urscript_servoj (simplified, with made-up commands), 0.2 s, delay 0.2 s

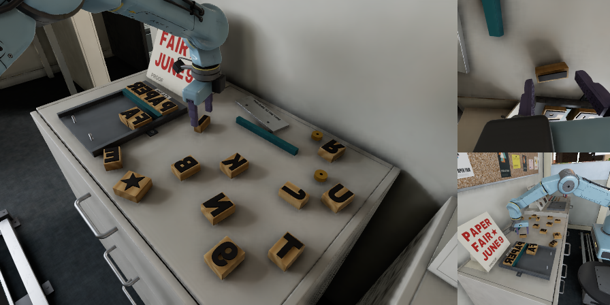R joints -26 61 -20 62 1 70 56, 696 194 41, 0 -1 -100, -94 -35 0, 61. Torso joints 410. Base. Camera 305 -266 434, 53 52 -67, 71 -70 2
servoj([-0.4589, 1.0698, -0.3562, 1.0857, 0.0167, 1.2252, 0.9772])
rq_move(41)
set_torso([0.410])
set_base([0.000, 0.000, 0.0000])

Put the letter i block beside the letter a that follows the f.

servoj([-0.4586, 1.0956, -0.3481, 1.1090, 0.0392, 1.1744, 0.9870])
